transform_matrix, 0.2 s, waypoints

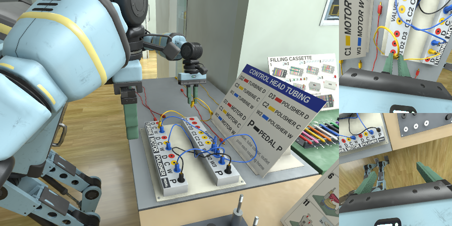R 299 -381 311, 0 0 -100, 0 -100 0, 110. L 582 35 132, -1 -23 -97, -100 0 1, 14. Base. Camera 287 -776 525, 21 86 -47, 97 -23 1
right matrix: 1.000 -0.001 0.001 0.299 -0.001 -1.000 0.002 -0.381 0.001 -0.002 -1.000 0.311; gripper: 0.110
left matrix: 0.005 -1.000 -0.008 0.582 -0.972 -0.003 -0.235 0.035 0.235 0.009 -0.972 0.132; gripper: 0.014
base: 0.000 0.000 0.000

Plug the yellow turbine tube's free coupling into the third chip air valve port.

left matrix: 0.003 -1.000 0.000 0.582 -0.924 -0.002 -0.382 -0.028 0.382 0.001 -0.924 0.132; gripper: 0.000
